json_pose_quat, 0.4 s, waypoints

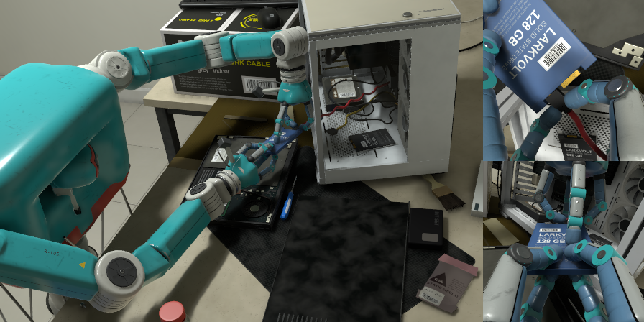R 435 315 101, 39 92 6, 81 -31 -49, 7, tips 0 -10 122, 10 0 122, 0 10 122, -10 0 122. L 480 402 107, 7 -20 -98, -91 38 -14, 9, tips 0 11 111, 75 0 122, 0 -12 111, -84 0 118. Camera 906 -751 936, -37 72 -59, 92 36 -14
{"right": {"position": [0.435, 0.315, 0.101], "rotation": [0.542, -0.649, -0.221, -0.486], "gripper": 0.007, "thumb": [0.000, -0.010, 0.122], "index": [0.010, 0.000, 0.122], "middle": [0.000, 0.010, 0.122], "ring": [-0.010, 0.000, 0.122]}, "left": {"position": [0.480, 0.402, 0.107], "rotation": [0.026, 0.546, -0.831, 0.102], "gripper": 0.009, "thumb": [0.000, 0.011, 0.111], "index": [0.075, 0.000, 0.122], "middle": [0.000, -0.012, 0.111], "ring": [-0.084, 0.000, 0.118]}}

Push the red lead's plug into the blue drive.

{"right": {"position": [0.435, 0.316, 0.102], "gripper": 0.000, "thumb": [0.000, 0.006, 0.112], "index": [-0.022, 0.003, 0.094], "middle": [0.000, -0.021, 0.095], "ring": [0.018, 0.003, 0.100]}, "left": {"position": [0.477, 0.398, 0.107], "rotation": [0.028, 0.544, -0.832, 0.103], "gripper": 0.000, "thumb": [0.000, -0.002, 0.100], "middle": [0.000, 0.010, 0.091]}}
